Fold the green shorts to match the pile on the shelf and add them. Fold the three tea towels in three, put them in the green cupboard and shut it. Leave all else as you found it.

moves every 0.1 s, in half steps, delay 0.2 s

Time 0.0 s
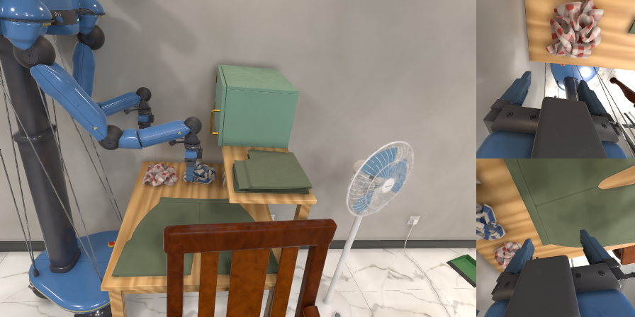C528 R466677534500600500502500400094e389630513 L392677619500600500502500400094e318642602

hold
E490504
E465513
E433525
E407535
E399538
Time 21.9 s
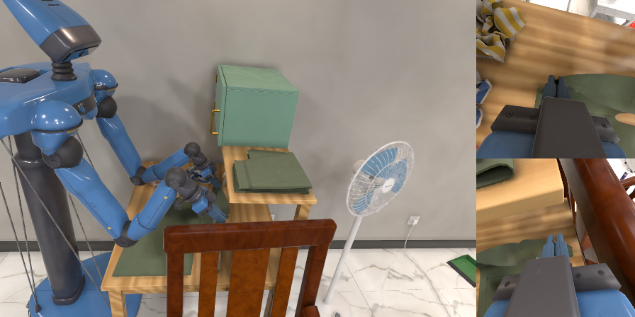C528 R504674457571571505507500400006e419698456 L498703553557582506511500401007e401702560

hold
hold
hold
hold
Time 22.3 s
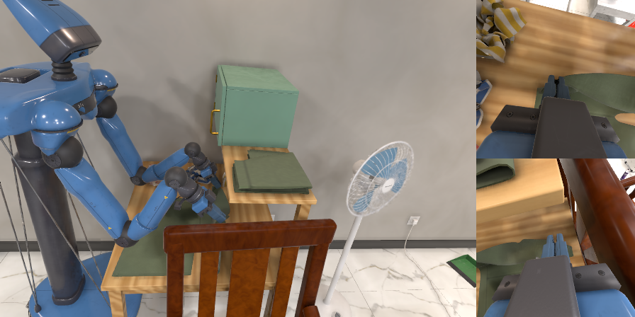C528 R505674457571571505507500400006e419698456 L498703553557582506511500401007e401702560

hold
hold
B493500500
B480500500
B465500500
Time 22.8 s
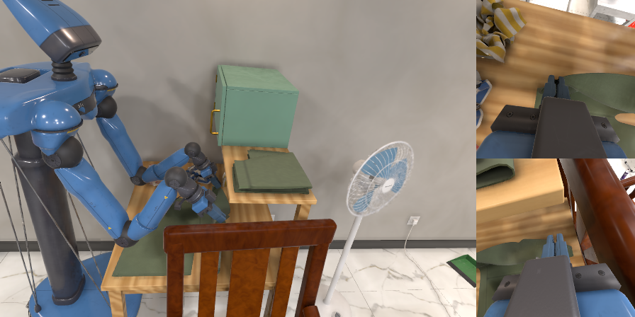C528 R505674457571571505507500400006e419698456 L498703553557582506511500401007e401702560

B453500500
B445500500
B443500500
B447500500
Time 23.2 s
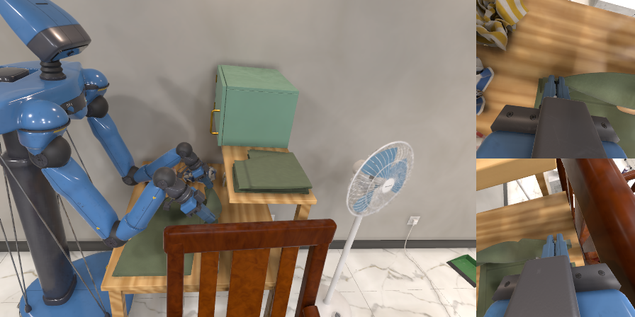C528 R492674456570571505507500400006e405698455 L485704552556582506511500401007e387702558

B455500500
B466500500
B480500500
hold
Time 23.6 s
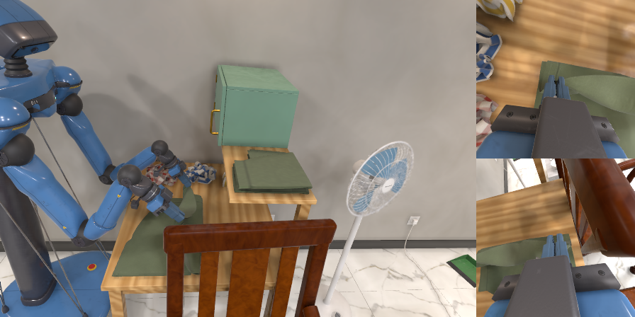C528 R466673454571570505507500400006e381698452 L460703550557582506511500401007e363702556

hold
hold
hold
hold
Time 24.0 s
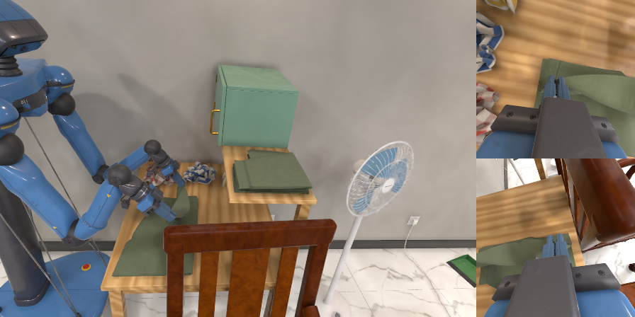C528 R462673453571570505507500400006e376698452 L455703549557582506511500401007e358702555

hold
hold
hold
hold
